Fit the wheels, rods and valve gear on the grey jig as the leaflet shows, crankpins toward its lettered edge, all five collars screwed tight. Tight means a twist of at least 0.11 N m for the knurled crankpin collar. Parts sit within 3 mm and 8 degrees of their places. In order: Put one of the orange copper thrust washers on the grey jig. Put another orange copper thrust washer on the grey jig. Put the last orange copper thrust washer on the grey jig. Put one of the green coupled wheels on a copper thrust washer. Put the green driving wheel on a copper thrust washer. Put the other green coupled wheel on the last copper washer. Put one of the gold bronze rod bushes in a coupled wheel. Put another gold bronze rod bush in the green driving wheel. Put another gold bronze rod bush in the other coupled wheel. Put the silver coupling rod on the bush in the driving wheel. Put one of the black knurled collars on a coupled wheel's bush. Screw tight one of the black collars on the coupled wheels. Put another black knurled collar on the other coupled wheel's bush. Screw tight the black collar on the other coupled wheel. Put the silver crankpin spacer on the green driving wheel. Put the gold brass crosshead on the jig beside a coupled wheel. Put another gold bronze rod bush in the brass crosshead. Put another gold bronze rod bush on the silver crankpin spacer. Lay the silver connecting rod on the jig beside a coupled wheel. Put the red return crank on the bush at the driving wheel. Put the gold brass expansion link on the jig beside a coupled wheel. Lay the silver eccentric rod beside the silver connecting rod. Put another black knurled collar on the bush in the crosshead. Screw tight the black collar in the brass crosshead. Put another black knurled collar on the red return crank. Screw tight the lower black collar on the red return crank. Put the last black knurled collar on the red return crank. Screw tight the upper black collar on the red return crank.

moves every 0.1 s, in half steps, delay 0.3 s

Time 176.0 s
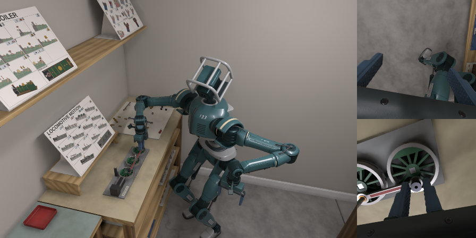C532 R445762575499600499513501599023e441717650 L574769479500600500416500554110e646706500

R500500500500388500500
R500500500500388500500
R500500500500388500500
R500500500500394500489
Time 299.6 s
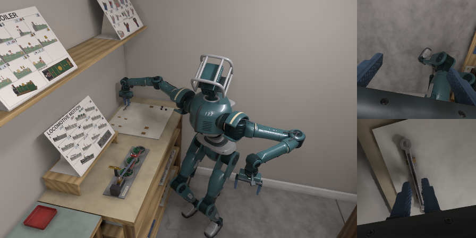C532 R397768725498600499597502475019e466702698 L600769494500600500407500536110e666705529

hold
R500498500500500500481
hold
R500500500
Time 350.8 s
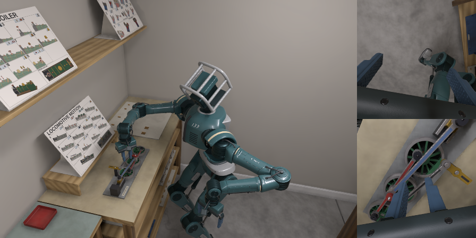C532 R432748540499600499421499439029e441707617 L543769448500600500429500570110e617705454

R535500632502468499500
R535500632501466496500
R537500632501466498500
R537500632502466499500
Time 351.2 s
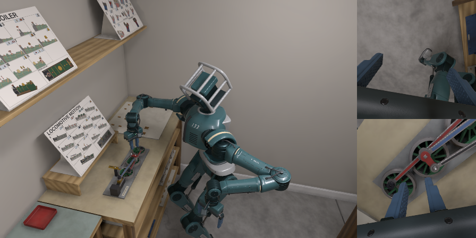C532 R438748567499600500434499424029e448707644 L543769448500600500429500570110e617705454

R536500630502464499500
R537500632501462498500
R538500630501464498500
R539498633501464498500
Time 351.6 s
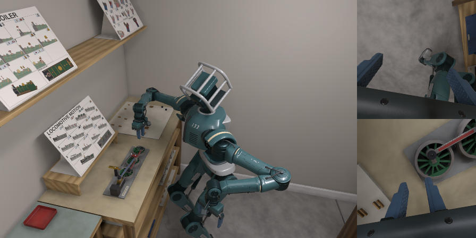C532 R445748595499600500455500411029e466706669 L543769448500600500429500570110e617705454

R538498628500464500500
R539500626500464500500
R538500628502464501500
R540500629502464501500
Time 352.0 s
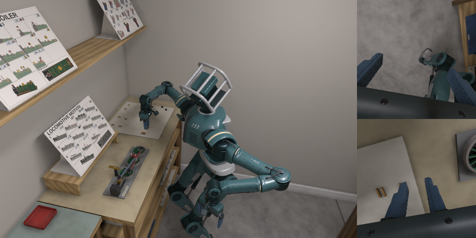C532 R452748619500600500477500403029e488703684 L543769448500600500429500570110e617705454

R540500629501466498500e630492495
R540500629501466498500e613500487
R540500629500466500500e598502481
R543498627502468501500e580504478
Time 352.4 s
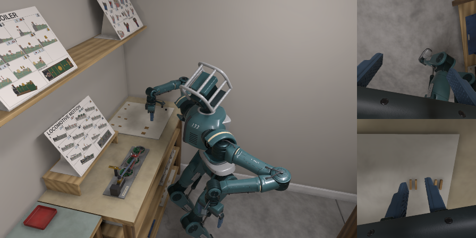C532 R460748649499600500505500400029e526697690 L543769448500600500429500570110e617705454

R543498627502470501500
R541500625500472500500
R541500627500474500500
R540502620502478501500e521506491
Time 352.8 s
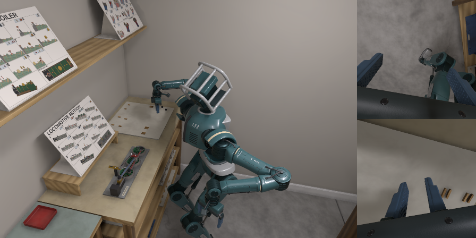C532 R468748675499600500527500404029e544698686 L543769448500600500429500570110e617705454

R536510611502482499500e507510498
R530520595501484498500
R522536572500488500500
R516548550502490501500
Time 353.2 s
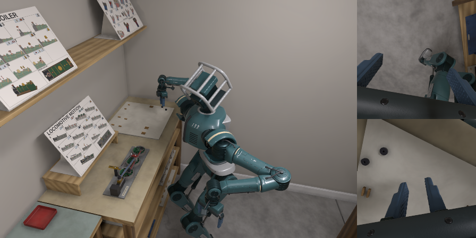C532 R476748698498600499542500409029e549698684 L543769448500600500429500570110e617705454

R509550527502492501500
R503542513
R499530504
R498518499e498512501
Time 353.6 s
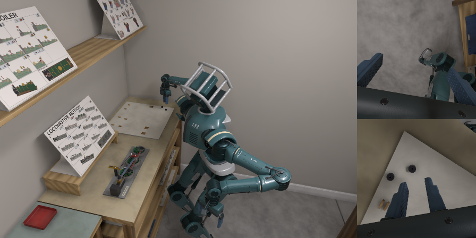C532 R481757715499600499551500414029e549701684 L543769448500600500429500570110e617705454

R500508500
R500504500
R500502500
hold
